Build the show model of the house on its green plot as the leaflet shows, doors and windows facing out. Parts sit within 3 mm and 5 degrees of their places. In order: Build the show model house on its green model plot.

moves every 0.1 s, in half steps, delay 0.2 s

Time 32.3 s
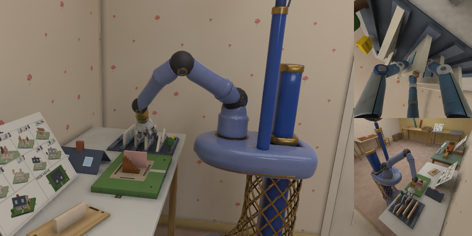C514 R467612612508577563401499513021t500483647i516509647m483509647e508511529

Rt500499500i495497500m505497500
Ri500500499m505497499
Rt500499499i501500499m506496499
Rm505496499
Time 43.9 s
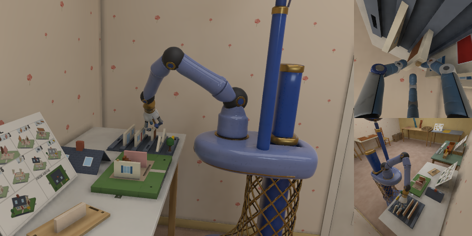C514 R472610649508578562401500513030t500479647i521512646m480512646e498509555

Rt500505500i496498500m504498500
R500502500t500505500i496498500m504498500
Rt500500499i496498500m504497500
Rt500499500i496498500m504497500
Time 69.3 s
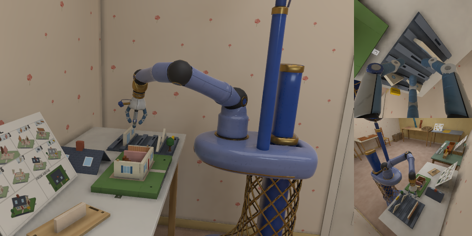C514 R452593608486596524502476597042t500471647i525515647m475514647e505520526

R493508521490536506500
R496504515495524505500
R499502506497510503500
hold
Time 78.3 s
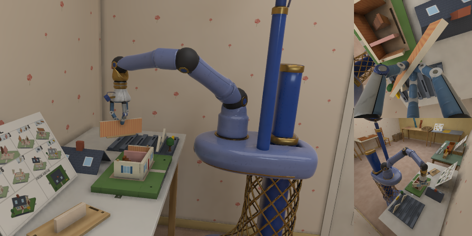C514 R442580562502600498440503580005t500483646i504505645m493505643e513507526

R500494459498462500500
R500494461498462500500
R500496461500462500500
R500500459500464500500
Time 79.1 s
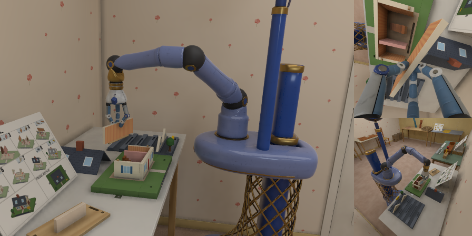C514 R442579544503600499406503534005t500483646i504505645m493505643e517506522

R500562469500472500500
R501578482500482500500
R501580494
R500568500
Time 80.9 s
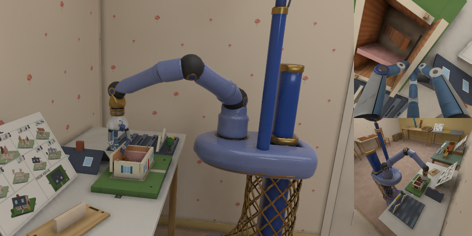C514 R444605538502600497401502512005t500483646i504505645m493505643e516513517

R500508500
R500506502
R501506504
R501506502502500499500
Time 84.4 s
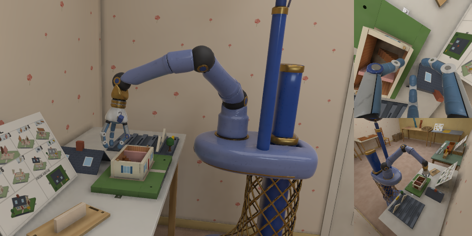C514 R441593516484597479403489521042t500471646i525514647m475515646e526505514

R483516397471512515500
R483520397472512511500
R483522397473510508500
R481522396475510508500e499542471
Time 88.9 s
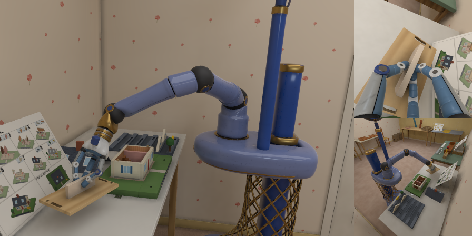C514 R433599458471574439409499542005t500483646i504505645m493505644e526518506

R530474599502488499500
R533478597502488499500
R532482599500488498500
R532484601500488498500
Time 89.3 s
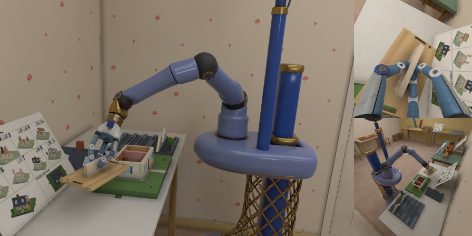C514 R440592479477574437406499534005t500483646i504505645m493505644e528508511

R532484601500488498500e486468538
R532486599500488498500e484470539
R532488601500488500500
R532490601500488500500
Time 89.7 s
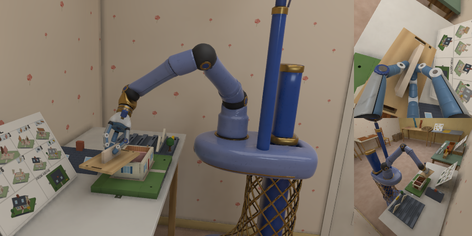C514 R448589500482574435404500527005t500483646i504505645m493505644e525501519

R532492601500488498500
R530494599502488499500
R528500592502488499500
R525506579500490498500
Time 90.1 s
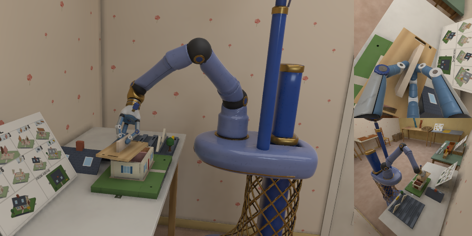C514 R455587522487574434402500519005t500483646i504505645m493505644e521498526

R517518554
R508526527500496500500
R504518509
R501506504
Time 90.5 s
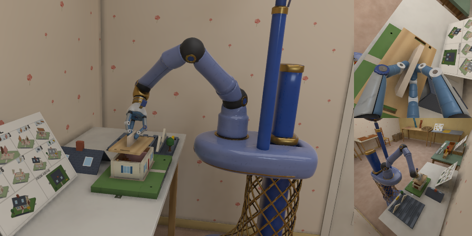C514 R459589536491574433401500513005t500483646i504505645m493505644e515500531

hold
hold
hold
R502502500500498498500
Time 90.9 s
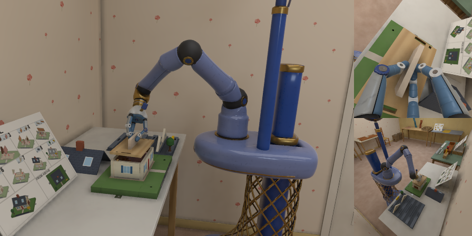C514 R459591537491574433401500513005t500483646i504505645m493505644e514500531

R502506500500496498500
R500506498500494498500
R500506498500494498500
R500510500
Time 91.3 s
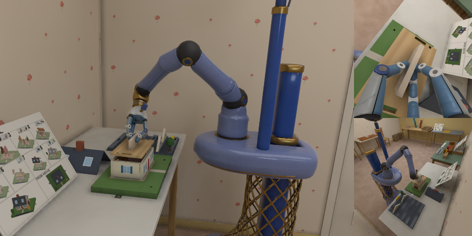C514 R460592537494574433400501510005t500483646i504505645m493505644e513502531

R500514502
R500512500
R500508500
R502506500
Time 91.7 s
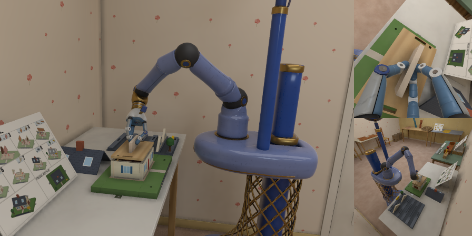C514 R460595537496575433400502508005t500483646i504505645m493505644e512504531

R501506502
R500508502
R500508500
R500506500
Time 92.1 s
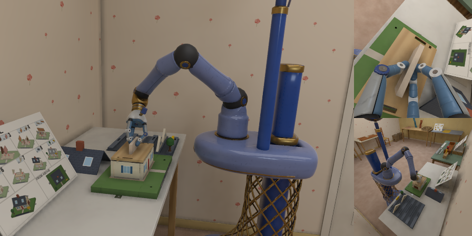C514 R460597537495574433400502508005t500483646i504505645m493505644e511505531

R500504500
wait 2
Rt500511495i488492492m511493493
R500500500t500501500i499500500m501500500
Rt500499500i501500500m499500500
Rt500499500i501501500m499501500
Rt500498499i501500499m499500499
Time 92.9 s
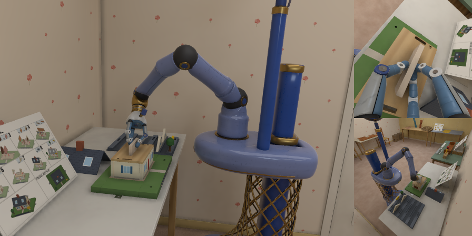C514 R460598537495574433400502509009t500480647i505506646m492506645e511505531

Rt500498499i502501499m498501499
Rt500492500i512506500m490505501
Ri517507500m490505501
Rt500496501i514506501m490504502
Rt500499500i508503501m494503501
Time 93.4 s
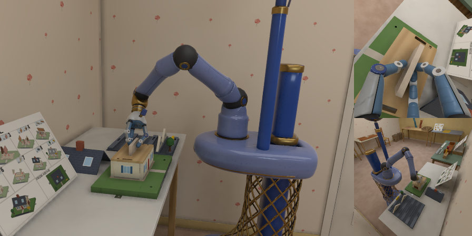C514 R460598537496575433400502508025t500474647i514510646m485509645e511505531

R500498500t500496500i506503501m493504501
Rt500497500
Rt500499500i503501500m496502500
hold
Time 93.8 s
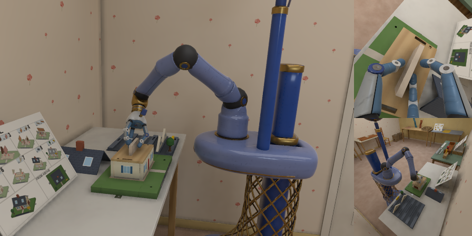C514 R460598537496575433400502508040t500470647i524514647m477513646e511505531

hold
R502492500
R502478500
R502460507500500502500
R505442520501500504500
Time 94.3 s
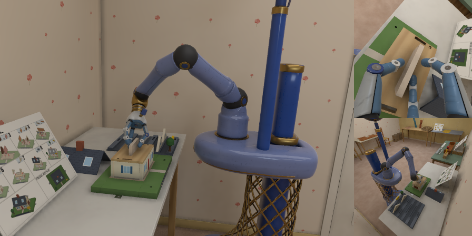C514 R460596537495575433400502509041t500471647i525514647m476514646e512504531

R512440540507502506500
R522454568512504509500e530456520
R527478587516506510500
R531498597516506510500
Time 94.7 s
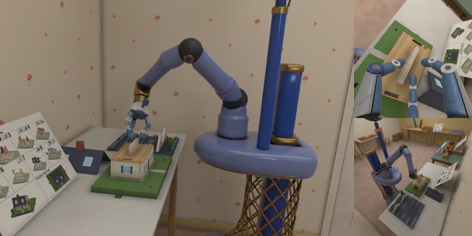C514 R462585543492576436401497510041t500471647i525514647m476514646e518495534

R531514597515506508500
R529524596515504504500
R529530596516502502500
R528534594515502500500
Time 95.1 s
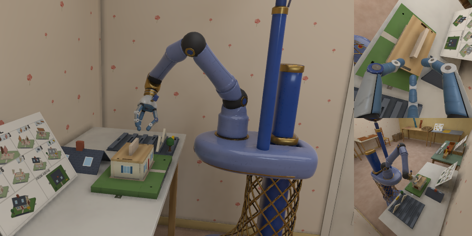C514 R468585564483582445402489514041t500471647i525514647m476514646e516493540

R528534592514502495500
R528536594514502493500
R526536593512500493500
R526536591511500490500
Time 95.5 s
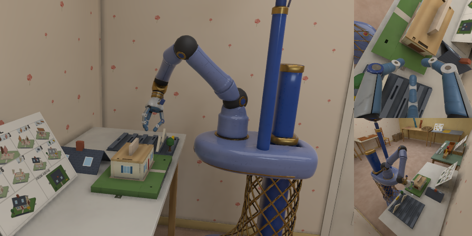C514 R475593585483587454402488514041t500471647i525514647m476514646e508498548

R525536589511500488500
R523534578510500486500
R519530563509500488500
R512528542506498491500
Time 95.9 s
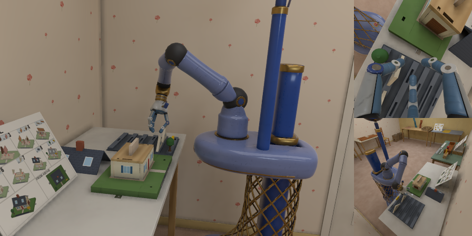C514 R481601605490591460401495513041t500471647i525514647m476514646e499507560

R507522522
R502510509
hold
hold
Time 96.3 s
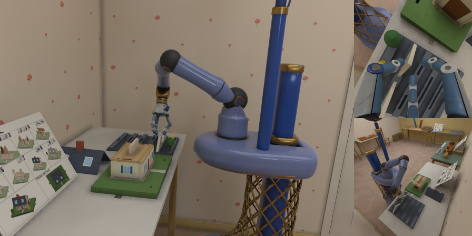C514 R483606613496593463401500512041t500471647i525514647m476514646e496511564

hold
hold
R502514499502502499500t500505500i496498500m504498500
R502528499503504497500
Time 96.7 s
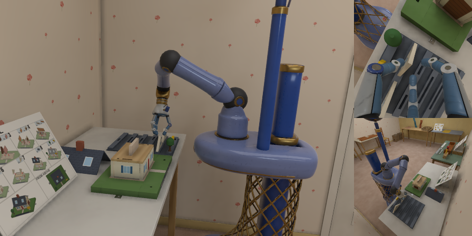C514 R483606613495593463401500512041t500471647i525514647m476514646e496511564

R500534498t500505500i496498500
R500534500t500505500i496497500m504498500
R502528500t500505500i496497500m504498500
R502518500t500505500i496497500m504498500
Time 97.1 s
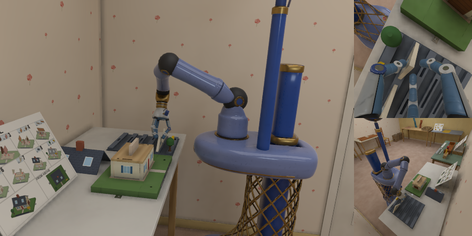C514 R483613612496593465401501514031t500477647i521512647m479512646e494515564

R500508500t500505500i495498500m504498500
Rt500505500i495498500m504498500
Rt500505500i495498500m504498500
R500500500t500500499i495497500m504497500
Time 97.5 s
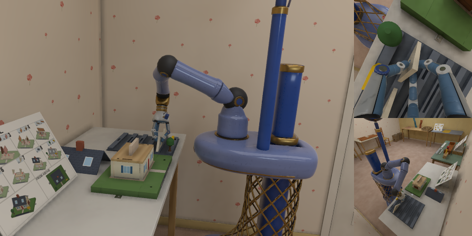C514 R483616613496593465401501514020t500483647i516510647m484510646e493516564

Rt500499499i500499499m504497500
Rt500506497i494496496m505496497
Rt500516494i486491491m513492492
Rt500523489i477486484m521487484
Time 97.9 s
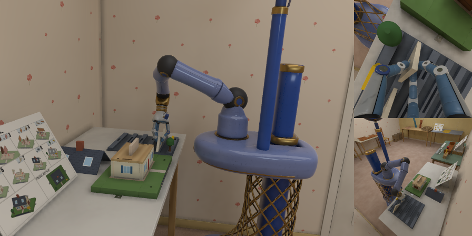C514 R483616613496593465401501514014t500483646i512508646m488508646e493517564

Rt500523488i479485484m521485484
Rt500523487i484485487m516485487
R500496500i486485488m515485488
R500480500t500522487i483486486m517486486
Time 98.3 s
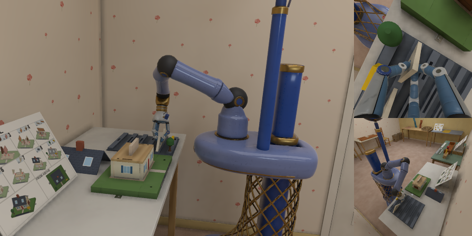C514 R483616613496593465401501514006t500485646i505507643m494507643e493517564

R499462498
R496444483500508500500
R493434463500516500500e528458454
R488434441500526500500e537456435
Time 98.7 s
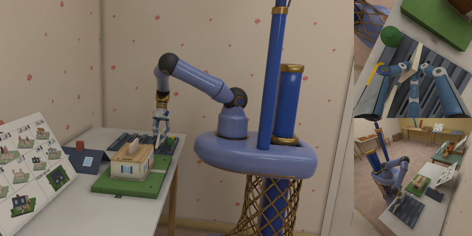C514 R483608611495594465401501516006t500485646i505507643m494507643e496511561

R484438426499534498500e547456423
R484446417499536498500e554460419
R482454417498536500500e558468420
R482458417496536499500e559476422
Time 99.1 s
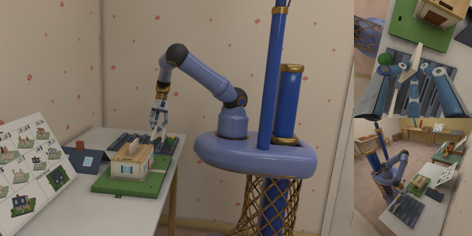C514 R479595596488594468408501539006t500485646i505507643m494507643e506502545

R482460417496538499500e564482421
R482464419498538500500
R482466417498536500500
R482468417498536500500e572504428
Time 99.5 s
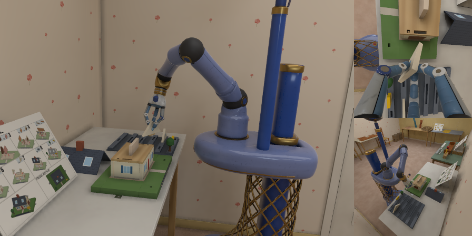C514 R475586578479593472423501563006t500485646i505507643m494507643e520498527

R482468417498536500500e570516427
R482470417498538500500e571522434
R482474419498538500500e571524440
R482476419498538500500e568530445
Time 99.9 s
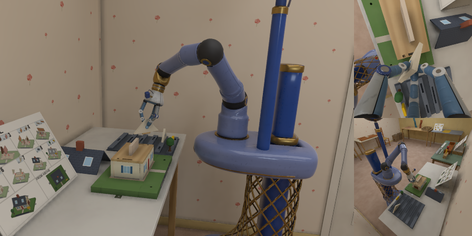C514 R470578558471593479446502584006t500485646i505507643m494507643e536500511

R482476417498536500500e562536450
R482480417498536500500e557540455
R480484416498538500500e549542461
R480490418498538501500e544544466
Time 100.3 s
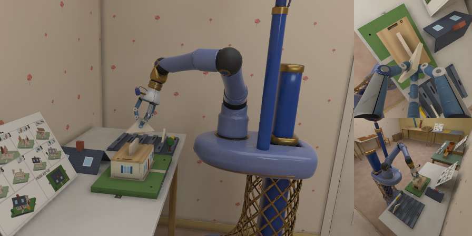C514 R467574542467593486468502595006t500485646i505507643m494507643e550508500

R482498419498536501500e539542471
R482510419498536500500e534526482
R482524419498536500500e527512490
R486546434500530502500e518512492
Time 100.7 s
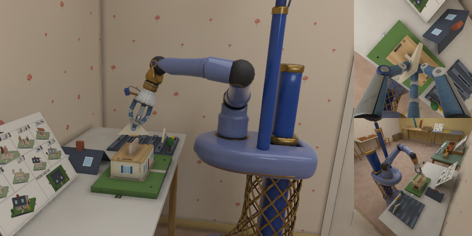C514 R462573524464593496496503600006t500485646i505507643m494507643e559517494

R491560456500520502500e510512494
R496558476498510501500e502502499
R500546492498504501500e498500500
R502526500e498502500
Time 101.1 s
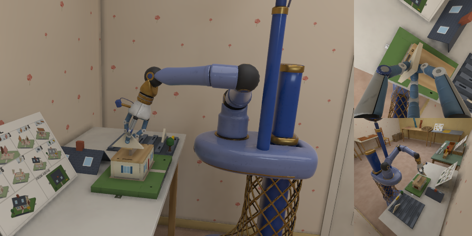C514 R460585513464593501512503599006t500485646i505507643m494507643e561519492

R500508502500500500500e500502500
hold
hold
hold
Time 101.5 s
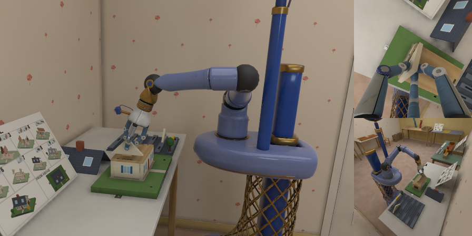C514 R460588513463593501512504599006t500485646i505507643m494507643e561519492

R502506499502498500500
R503512497504496501500
R500512498
R500508500
R500506500
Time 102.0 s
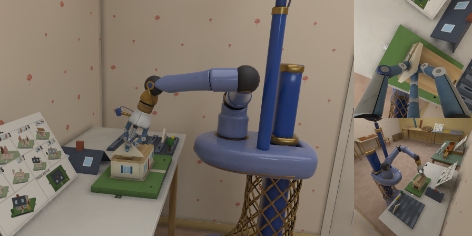C514 R460590513463593502511502599006t500485646i505507643m494507643e561520492

R500506500
R500508500e498496501
R500510500e497488505
R500510500e497486505
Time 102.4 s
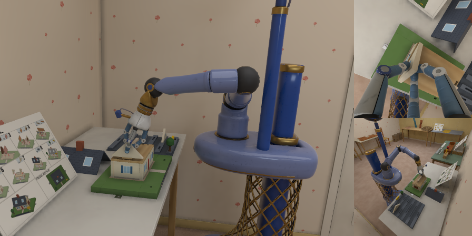C514 R460592513463593502511502599006t500485646i505507643m494507643e561520492

R502510500e497488505
R500506500e497492503
R500504500
hold
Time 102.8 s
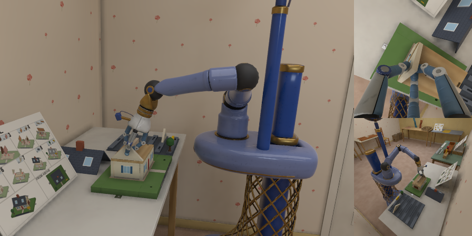C514 R460594513463593502511502599006t500485646i505508643m494507643e560518493

Rt500522488
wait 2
R500502500t500511495i491492494m509493494
R500500500t500500499i499500500m501500500
Rt500499500i501500500m499500500
Rt500499500i501501500m499501500
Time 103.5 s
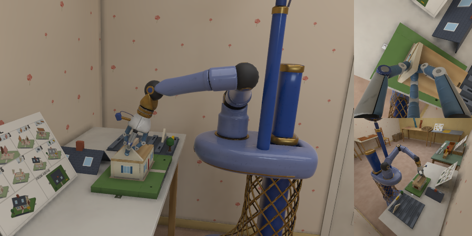C514 R460593513463593502511502599007t500484647i505508643m494508643e560518493

Rt500499500i502501500m498501500
Rt500498500i502501500
Rt500493499i509503501m492503501
Ri511503502m490503502
Rt500498500i508501502m493501502
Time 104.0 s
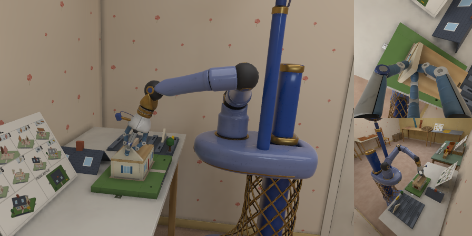C514 R460594513463593502511502599015t500480647i509510644m490510644e560518493

R500488502t500498500i508502502m493502502
R500472502t500494500i509503501m491503501
R503452505502498500500t500494500
R503432511504496499500
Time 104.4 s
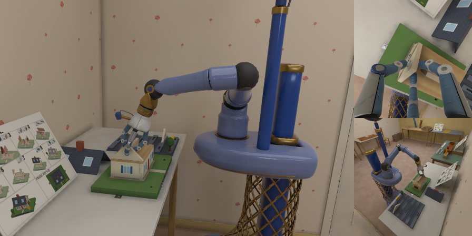C514 R460591513463593502511502599031t500475646i520512646m481512646e561517493

R507424531510492501500
R510428556516486502500
R514444574522480502500
R517464585527476499500e508484510
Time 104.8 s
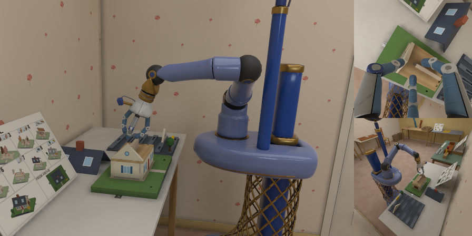C514 R462574522461592507502493600042t500471647i525514646m475514646e564509496

R518482589530476497500e504488507
R518494591530476497500e500488508
R518502591528476495500e494486509
R518510589527476492500e489488510
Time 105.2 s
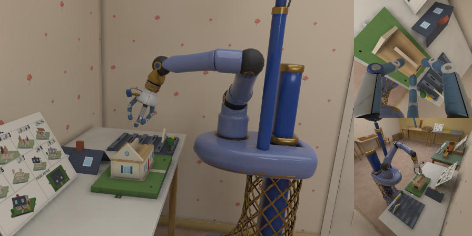C514 R465570539461590517486476596042t500471647i525514646m475514646e565505499

R518516591527476490500
R518520591528476489500
R518522591528476487500
R518524591526476486500
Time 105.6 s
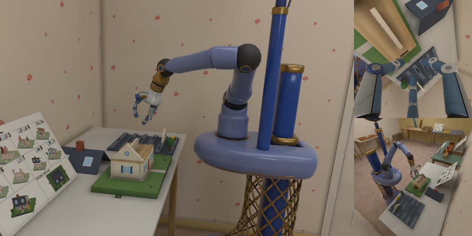C514 R469573559463589527467460585042t500471647i525514646m475514646e562501502

R518528591525476484500
R518528589523478481500
R519530587524478479500e448488526
R517530587522478479500e443490529
